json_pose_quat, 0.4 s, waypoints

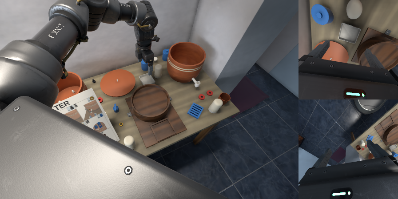R 460 -310 472, 0 0 -100, -32 95 0, 110. L 638 310 139, 0 1 -100, -57 -82 0, 110. Base. Head 26 57. Camera 113 30 717, 49 23 -84, 43 -90 0
{"right": {"position": [0.460, -0.310, 0.472], "rotation": [0.001, 0.164, -0.986, 0.002], "gripper": 0.110}, "left": {"position": [0.638, 0.310, 0.139], "rotation": [0.003, -0.955, 0.297, 0.004], "gripper": 0.110}, "base": [0.000, 0.000, 0.000], "head": [0.448, 1.000]}

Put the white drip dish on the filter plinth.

{"left": {"position": [0.648, 0.303, 0.045], "rotation": [0.003, -0.944, 0.330, -0.001]}}
